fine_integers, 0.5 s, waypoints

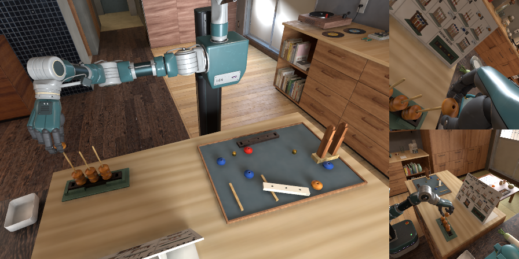R 393 -668 1014, 0 -21 -98, 100 -8 2, 28, tips 16 25 125, 23 67 126, 7 68 126, -10 41 64, -22 39 58. Base. Camera 980 -398 1444, -74 20 -64, 30 95 -6
39262,-66795,101379,21884,20235,-2138,2795,1551,2467,12466,2343,6717,12582,657,6806,12558,-957,4091,6449,-2157,3931,5848,0,0,0

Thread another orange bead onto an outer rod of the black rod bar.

39447,-66702,97677,21956,20311,-2030,2500,1583,2705,12372,2296,6691,12559,650,6599,12464,-957,4090,6460,-2057,3988,5799,-10,-17,0
